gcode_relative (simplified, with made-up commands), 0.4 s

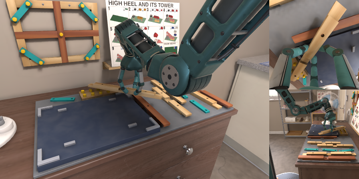R 489 -194 80, -2 4 -100, -30 95 5, 33, tips 0 -27 154, 20 12 153, -21 12 154. Base. Camera 102 296 386, 55 -71 -44, -78 -62 3

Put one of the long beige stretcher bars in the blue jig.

G91 G1 X30.9 Y29.9 Z0.7 A1.0 B0.4 C15.4 S18.0
